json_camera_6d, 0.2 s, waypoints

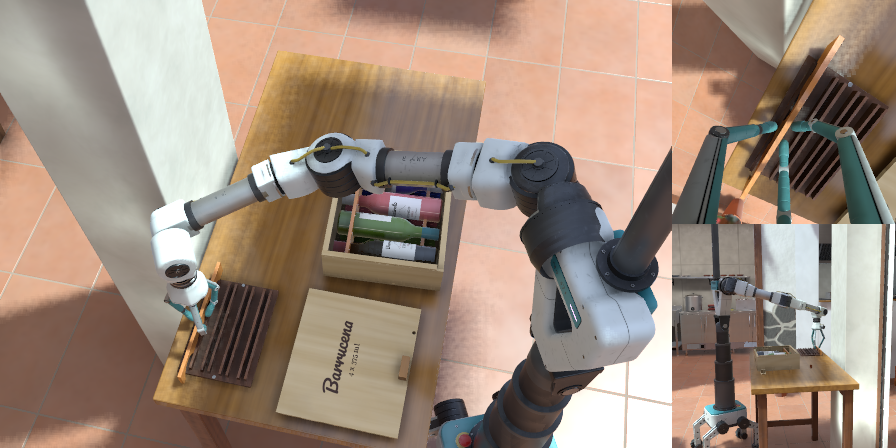R -303 213 1717, 3 52 85, 97 17 -14, 25, tips 0 -19 200, 16 10 200, -16 9 200. Base. Camera 1611, -3 -52 -85
{"arm": {"position": [-0.303, 0.213, 1.717], "rotation": [0.222, -0.834, 0.505, 0.975, 0.174, -0.141], "gripper": 0.025, "thumb": [0.000, -0.019, 0.200], "index": [0.016, 0.010, 0.200], "middle": [-0.016, 0.009, 0.200]}, "base": [0.000, 0.000, 0.000]}

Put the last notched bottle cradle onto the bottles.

{"arm": {"position": [-0.303, 0.213, 1.717], "rotation": [0.222, -0.834, 0.506, 0.975, 0.175, -0.139], "gripper": 0.024, "thumb": [0.000, -0.017, 0.200], "index": [0.015, 0.009, 0.200], "middle": [-0.015, 0.008, 0.200]}, "base": [0.000, 0.000, 0.000]}
